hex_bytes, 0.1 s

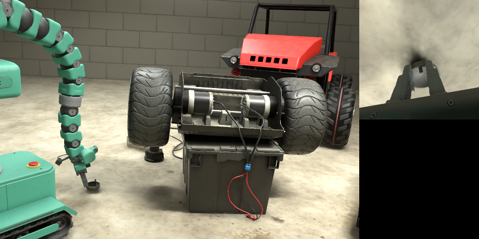R -401 721 1534, 22 96 15, -34 -7 94, 24. Camera 765, 1 25 97, 100 -5 0

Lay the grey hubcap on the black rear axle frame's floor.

7FC8018038087F77FDC8C
